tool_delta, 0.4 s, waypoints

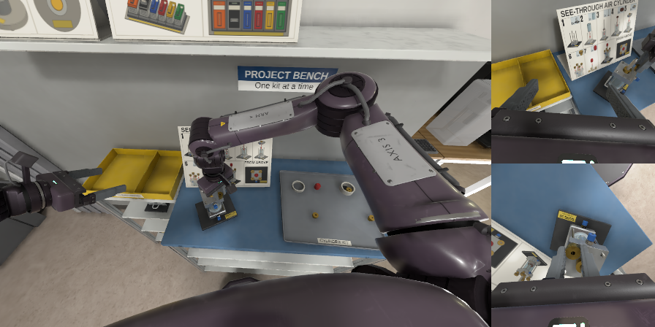R -95 534 306, 0 100 0, -70 0 -71, 23. L -401 398 274, 42 57 70, 86 0 -51, 110. Base. Camera 707, 0 76 65, 100 0 0

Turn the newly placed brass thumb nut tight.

R500500500500500499515 L500500500 B500500500
